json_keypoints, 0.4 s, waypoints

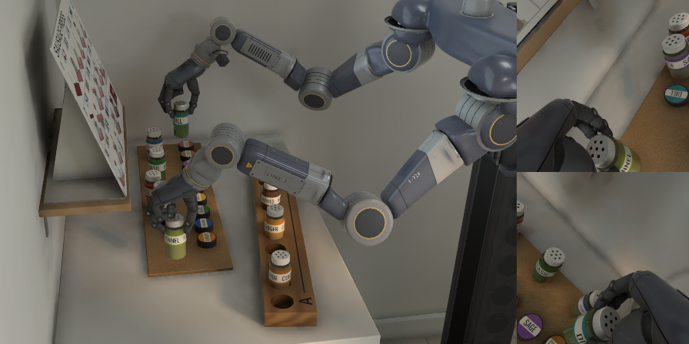R 615 -408 1013, 2 -5 -100, 99 15 1, 34, tips 15 21 124, 24 70 125, 6 70 125, -10 41 57, -22 41 53. L 675 100 977, 0 0 -100, -89 46 0, 34, tips 15 -21 124, 25 -70 125, 5 -70 125, -9 -40 58, -21 -40 52. Base. Camera 759 1364 1772, -18 -87 -47, -98 18 3
{"right": {"points": [613.2, -402.1, 1133.1, 588.2, -411.8, 1013.0, 642.1, -403.8, 1013.5], "thumb": [15.4, 21.0, 124.4], "index": [24.0, 70.5, 125.4], "middle": [6.0, 70.5, 125.4], "ring": [-9.6, 41.3, 57.5], "little": [-21.7, 41.2, 52.6]}, "left": {"points": [675.1, 99.7, 1097.1, 650.9, 112.1, 977.2, 699.0, 87.5, 977.1], "thumb": [14.8, -20.7, 124.2], "index": [25.4, -69.8, 125.3], "middle": [4.6, -69.5, 125.0], "ring": [-9.4, -40.3, 57.7], "little": [-21.2, -40.0, 52.2]}, "base": [0.0, 0.0, 0.000]}

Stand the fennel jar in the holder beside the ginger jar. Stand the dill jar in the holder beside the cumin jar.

{"right": {"points": [577.3, -307.0, 1154.5, 559.4, -315.5, 1034.5, 598.2, -308.6, 1034.7], "thumb": [18.6, 59.8, 109.4], "index": [21.5, 50.9, 119.7], "middle": [5.5, 49.6, 117.3], "ring": [-9.8, 42.5, 55.8], "little": [-21.6, 42.1, 50.9]}, "left": {"points": [659.5, 138.2, 1100.7, 642.1, 147.4, 980.8, 676.3, 129.3, 980.7], "thumb": [18.6, -60.6, 109.1], "index": [21.8, -49.6, 119.3], "middle": [5.2, -49.8, 116.8], "ring": [-10.4, -41.5, 56.5], "little": [-20.9, -40.1, 51.8]}, "base": [0.1, 0.0, 0.000]}
